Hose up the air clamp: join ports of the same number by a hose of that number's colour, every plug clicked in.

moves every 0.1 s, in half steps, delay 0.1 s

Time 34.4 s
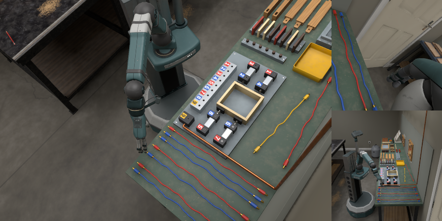C560 R432769367499600500489500401096t515488623i521606624m504606625e442705484

hold
Rm500498500
Ri498500500m500481499
Ri496500500m500456485
Ri495500500m501444462
Ri496500500m502456456
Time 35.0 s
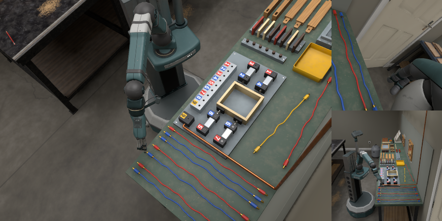C560 R432769367500600500489500401082t515488623i518606624m504564611e442705484

Rm502480467
Rm501495485
Rm501498493
Rm500500495
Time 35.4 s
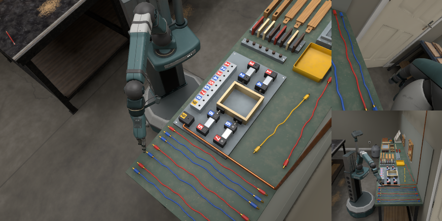C560 R432769367500600500489500401072t515488623i516605624m506544579e442705484

R500496500
R500488500e500490500
R500478500e500476500
R500468500e500466500
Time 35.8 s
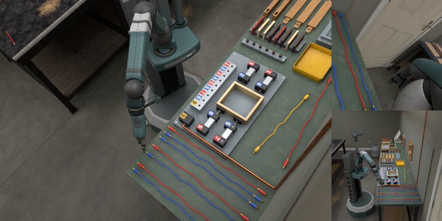C560 R432767367500600500489500401072t515488623i516605624m506544574e442705484

R500460500e500462500
R500452500e500460500
R500452500e500460500
R500458500e500460500
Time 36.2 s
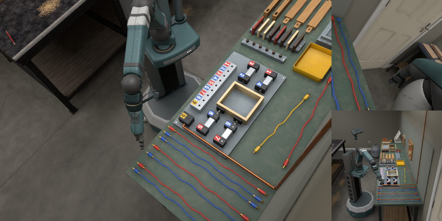C560 R432756368500600500489500401072t515488623i516605624m506544574e442694484

R500462500e500460500
R500460500e500460500
R500458500e500460500
R500460500e500460500
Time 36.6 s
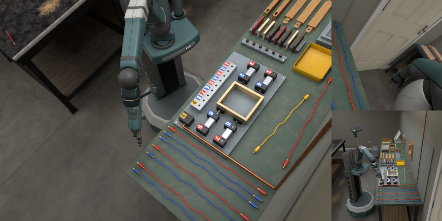C560 R432747368500600500489500401072t515488623i516605624m506544574e442685484

R500460500e500460500
R500462500e500460500
R500462500e500460500
R500460500e500460500
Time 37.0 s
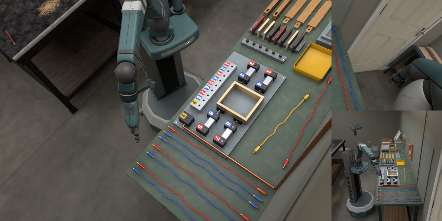C560 R432739368500600500489500401072t515488623i516605624m506544574e442676484

R500458500e500460500
R500460500e500460500
R500462500e500460500
R500462500e500460500
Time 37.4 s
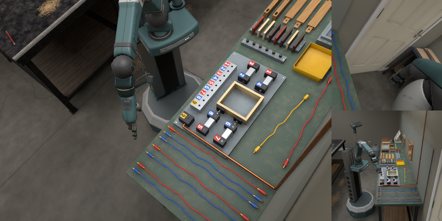C560 R432730368500600500489500401072t515488623i516605624m506544574e442668484

R500460500e500460500
R500460500e500460500
R500462500e500460500
R500468500e500460498
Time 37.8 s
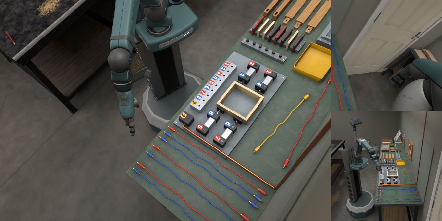C560 R432721368500600500489500401072t515488623i516605624m506544574e442659484

R500478500e500466498
R500490500
hold
hold
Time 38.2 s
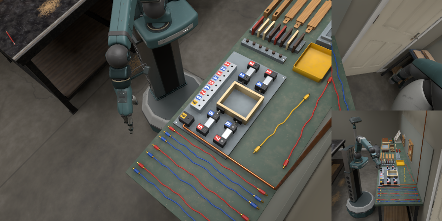C560 R432718367500600500489500401072t515488623i516605624m506544574e442654484

hold
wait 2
B500500496
B500500486
B500500473
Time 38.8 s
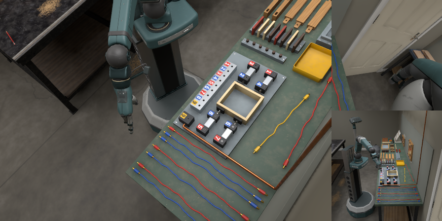C560 R432718368499600500489500401072t515488623i516605624m506544574e442655484

R498500500 B500500460
R496500499 B500500450
B500500441
B500500434
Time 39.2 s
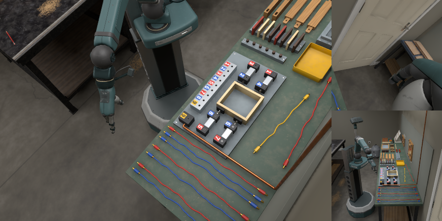C560 R409718370499600500476500403072t515488623i516605624m506544574e433655484

B500500429
B500500426
R498500502 B500500425
B500500426
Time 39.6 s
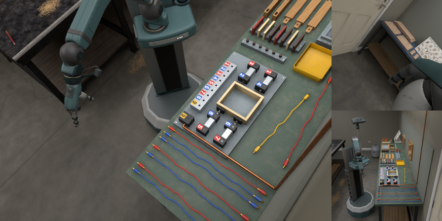C560 R378718379499600500458500409072t515488623i516605624m506544574e425655486

B500500430
B500500435
R502498500 B500500442
B500500452
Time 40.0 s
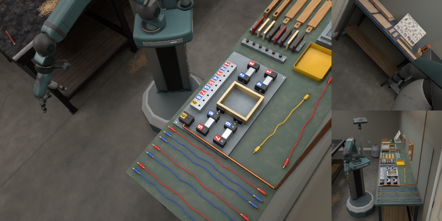C560 R345718396500600500439500421072t515488623i516605624m506544574e414655490

B500500463
R500500498 B500500475
B500500487
R502500498 B505500497
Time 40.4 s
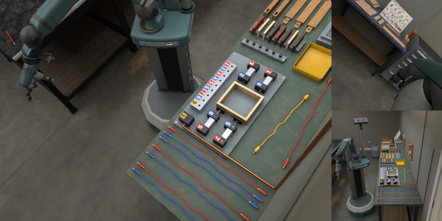C560 R329718408500600500430500429072t515488623i516605624m506544574e409655493

B517500501
B532500501
B545500500
B552500500
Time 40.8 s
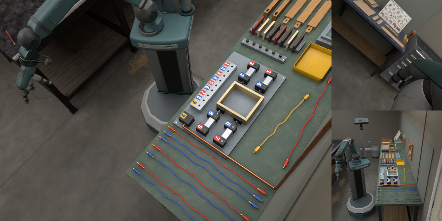C560 R327718399500600500430500429072t515488623i516605624m506544574e407655481

B554500500
B549500500
B539500500
B525500500
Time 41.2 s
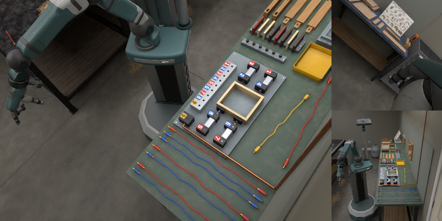C560 R323718376500600501430500429072t515488623i516605624m506544574e403655460

hold
B501500503
B499500508
B500500514
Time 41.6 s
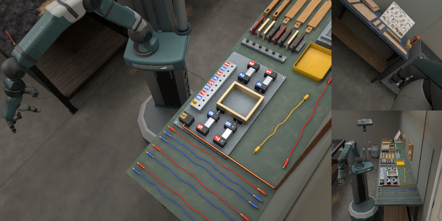C560 R323718373500600500430500429072t515488623i516605624m506544574e403655458

B500500520
B500500525
R502498502 B500500530
B500500534
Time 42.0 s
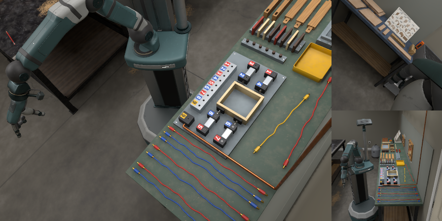C560 R330718367500600500434500425072t515488623i516605624m506544574e405655456

B500500539
B500500544
R502500500 B500500549
R502500498 B500500553
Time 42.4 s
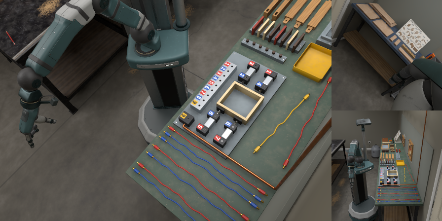C560 R347718355500600500443500418072t515488623i516605624m506544574e410654453

B500500557
B500500561
B500500565
B500500568
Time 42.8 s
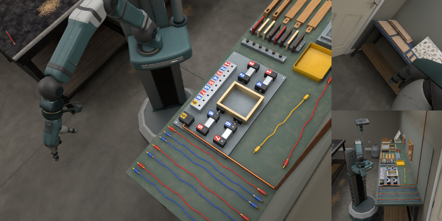C560 R377718341500600500461500408072t515488623i516605624m506544574e421655449

B500500571
B500500574
R502500500 B500500576
B500500579
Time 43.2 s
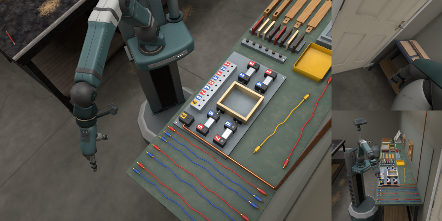C560 R409718333500600500479500402072t515488623i516605624m506544574e430655448

B500500580
B500500583
B500500583
B500500585
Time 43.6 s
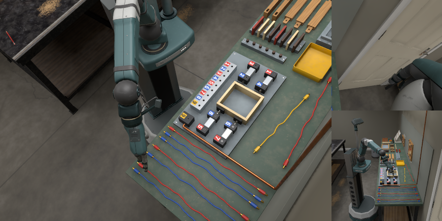C560 R456718333500600500507500400072t515488623i516605624m506544574e446654450

B500500585
B500500586
B500500585
B500500584
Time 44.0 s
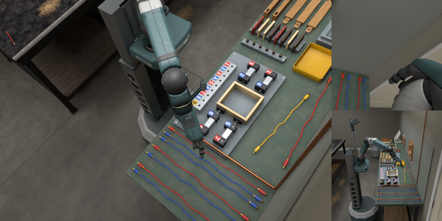C560 R499718345500600500533500405072t515488623i516605624m506544574e459654455

B500500584
B500500583
B500500581
B500500580
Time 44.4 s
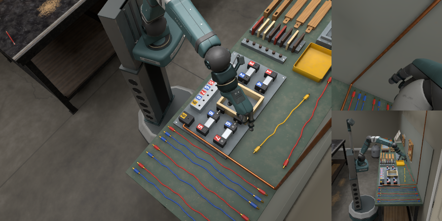C560 R531718364500600500553500415072t515488623i516605624m506544574e467654461

B500500577
B500500575
B500500572
B500500569
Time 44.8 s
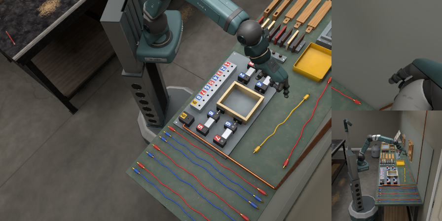C560 R564718395500600500574500432072t515488623i516605624m506544574e477654473

B500500565
R500500500 B500500562
B500500558
B500500554
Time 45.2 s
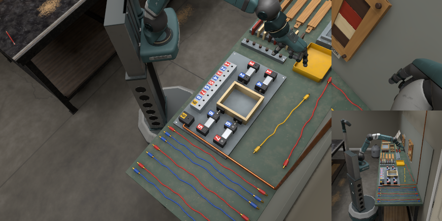C560 R582718423500600500585500448072t515488623i516605624m506544574e481654482

R500500500 B500500550
B500500545
B500500540
B500500535
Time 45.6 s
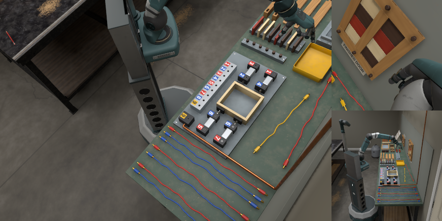C560 R591718443500600500592500460072t515488623i516605624m506544574e483654487

R500500500 B500500531
B500500526
R500500498 B500500521
B500500515
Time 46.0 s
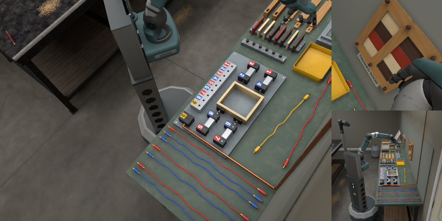C560 R596718460500600500595500470072t515488623i516605624m506544574e484655493

R500500498 B500500509
B500500504
hold
hold
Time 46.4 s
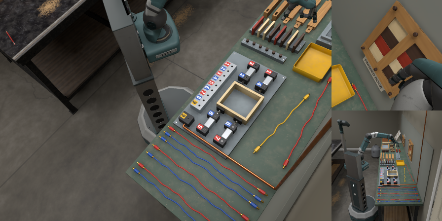C560 R597718464500600499596500472072t515488623i516605624m506544574e485655494

R484508487500502502500t500503501i500494501
R464516471500506502500t500512501i500483499
R445522456499510504500i500484497
R432528447501512506500t500512500i500486491
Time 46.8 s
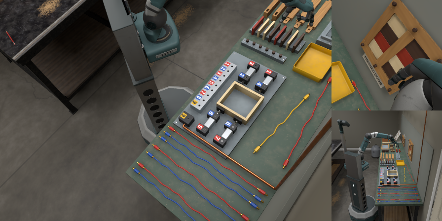C560 R592721460499600499595501469059t515495625i516593625m506544574e480653493

R427532442501514506500t500509496i500487484
R426532438499514506500t500511490i501489486
R424532438501514506500t500513483i501490491
R424534438501514506500i501491498
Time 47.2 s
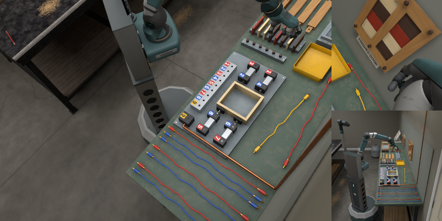C560 R576728447495600500591505459037t516509619i516577608m506544574e473650492

R421534439501514506500t501511491i501495500
R419534441501516506500t501510496i500495500
R416534445503516507500t501507499
R414536448503516507500t501509497i502487495m500500498
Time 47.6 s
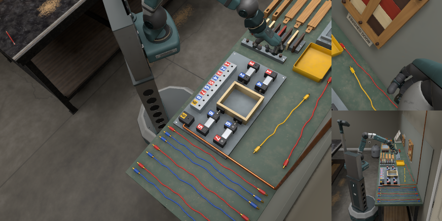C560 R559735435490600502585509449020t516522607i517569608m506544574e468649491

R413536452501516506500t500501500i500499500m500499500
R410536456503516507500t501501500
R409536462503516507500t500501500i500500501
R407538465503516507500t500501501i499502501m500501500
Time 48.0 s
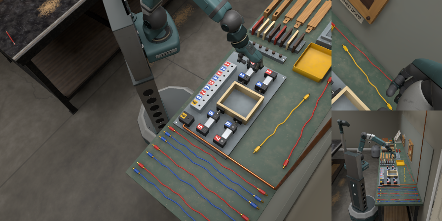C560 R542742427487599505579514440014t517526606i518565607m506543574e464648491

R406538469503516507500m500501500
R403538473503518507500i500503501
R403538475503518507500i500501500
R405538477505518507500
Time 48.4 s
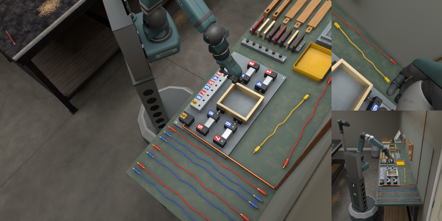C560 R520752421484598510568519430014t517527607i517567608m506544574e458647491

R410536480505518505500
R418532481503516505500
R436524485503512505500
R455516488502508502500
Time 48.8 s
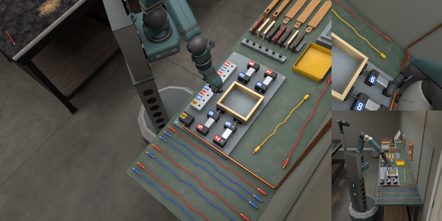C560 R502759417482597516558524422014t517527607i517567608m506544574e456647489

R475510492
R491502496500502500500
hold
hold
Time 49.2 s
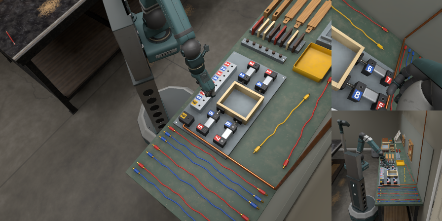C560 R498761416482597517555524420014t517527607i517567608m506544574e456647489

R512512488498494500500t500501499i500499500
R527528476494490501500
R543542463490484500500
R555550455488480500500
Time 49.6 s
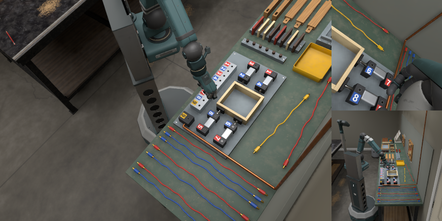C560 R501765413481597513559522423013t517527606i517567608m506544574e460649482

R559554452488480500500
R562558450486480500500
R562560448484480499500
R564558448484480499500
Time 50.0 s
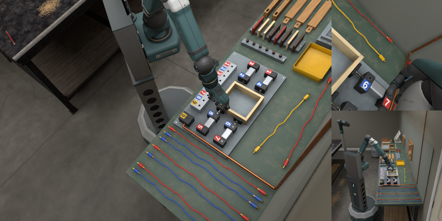C560 R514777401479598501571516431013t517527606i517567608m506544574e471658467

R564558450486480500500
R562558450484482499500
R562558450484482499500
R564558450484482499500
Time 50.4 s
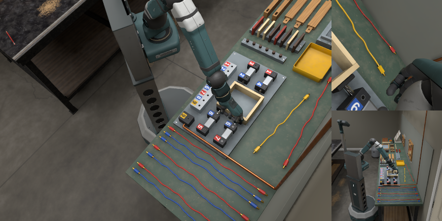C560 R527790389480597487580509440013t517527606i517567608m506544574e482670455

R564560450484482499500
R562558450484484499500
R557554453484486499500
R552548460486486500500
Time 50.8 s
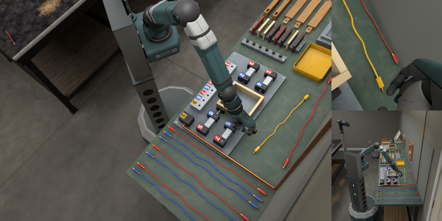C560 R539801379481595476586504449013t517527606i517567608m506544574e488682449

R540536468488490500500
R528524479492494499500
R514512488496496499500
hold
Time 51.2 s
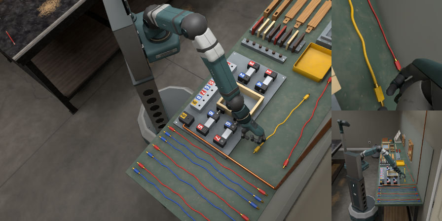C560 R548810371483593467590501456013t517527606i517567608m506544574e494694444

hold
R502498502
hold
hold
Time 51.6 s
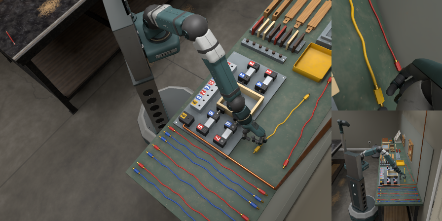C560 R548810371483593466590500456013t517527606i517567608m506544574e494694444

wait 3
R510510490498498500500
R520520479496496501500
R525526474496496501500
R523528474496496501500
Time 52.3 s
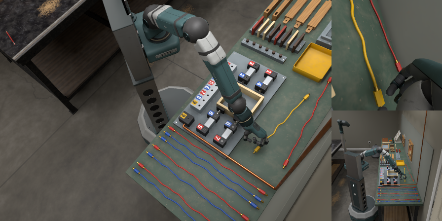C560 R551813368483592465591500458013t517527606i517567608m506544574e496699442

R515526482
R510524492
R505520497
R502518500
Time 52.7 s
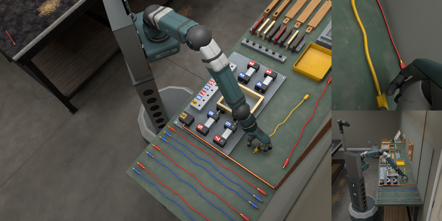C560 R554819364483592463591500460013t517527606i517567608m506544574e497706440

R500510500
hold
hold
Rt500504501i500496501
hold
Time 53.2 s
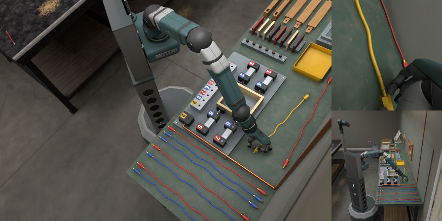C560 R554820364484591463591499459013t517527606i517566607m506544574e497707440

Rt501504500
Rt501503500i501495500
Ri501495500
Rt500498500
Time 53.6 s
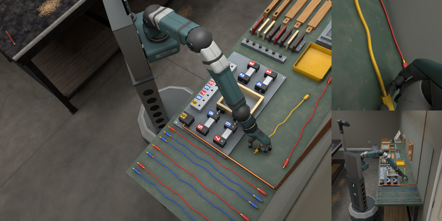C560 R555820364484591463591499460007t518532607i518562608m506544574e497707440

Rt500499499i500499499
Rt500502498i500498498m500500498
Rt500505497i500497498m500500497
Rm500500497
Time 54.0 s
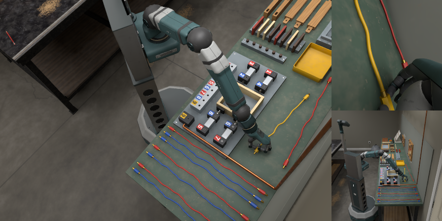C560 R554820364484591463591500459006t517531606i518561607m506544573e497707440

Rt501504499i501495499m500500497
Rm500500497
Rt501504499m500500497
Ri501495499m500500497
